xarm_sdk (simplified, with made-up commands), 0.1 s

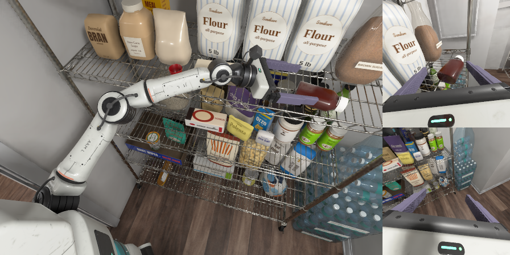R 437 -284 1090, 66 36 -66, 26 -93 -24, 128. L 820 167 1341, 87 -42 -25, -44 -90 0, 128. Camera 330 -94 1782, 24 53 -81, 88 -47 -5
right.set_servo_cartesian([437.3, -283.8, 1090.2, -159.8, -45.5, 0.9])
right.set_gripper_position(850)
left.set_servo_cartesian([819.7, 167.1, 1340.6, 180.0, -75.8, -25.9])
left.set_gripper_position(850)

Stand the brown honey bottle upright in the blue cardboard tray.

right.set_servo_cartesian([437.1, -283.7, 1090.6, -159.8, -45.5, 0.9])
left.set_servo_cartesian([835.6, 153.0, 1329.0, 181.3, -77.0, -27.2])
